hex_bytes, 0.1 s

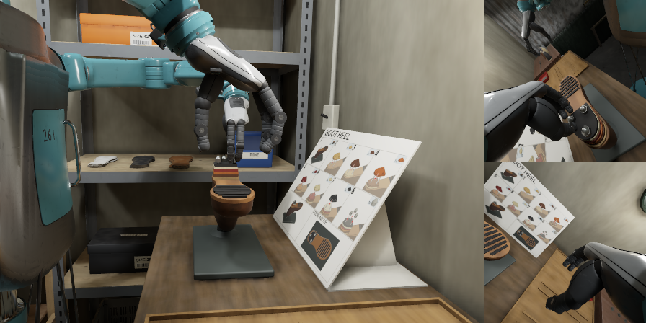R -8 47 484, 0 100 0, 99 0 14, 69, tips 15 5 124, 21 89 126, 4 89 125. L -19 110 819, 0 100 1, -20 -1 98, 17, tips 15 -29 124, 24 -62 125, 6 -60 125. Base. Camera 314, 0 15 99, 100 -2 0

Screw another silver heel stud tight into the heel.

80080080080080080047580080080080080080080080080080080080080B7FF600CC78057F2802800800800800800800800800800
